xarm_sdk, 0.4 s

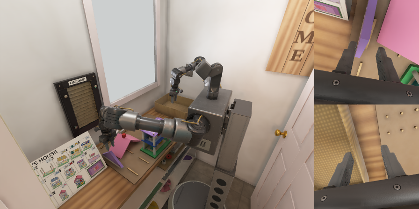R 451 -369 242, 0 0 -100, 9 100 0, 48. L 611 339 159, -1 -1 -100, -6 -100 1, 36. Base. Camera -79 851 924, 45 -76 -48, -86 -50 -1
right.set_servo_cartesian([450.9, -369.5, 241.7, -180.0, 0.0, 174.6])
right.set_gripper_position(374)
left.set_servo_cartesian([610.8, 338.7, 158.7, 179.7, 0.5, -3.3])
left.set_gripper_position(275)
base.move(0.0, 0.0, 0.0)

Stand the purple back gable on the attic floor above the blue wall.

right.set_servo_cartesian([450.8, -369.5, 241.7, -180.0, 0.0, 174.6])
left.set_servo_cartesian([614.0, 343.4, 154.4, 180.0, 0.1, -5.1])
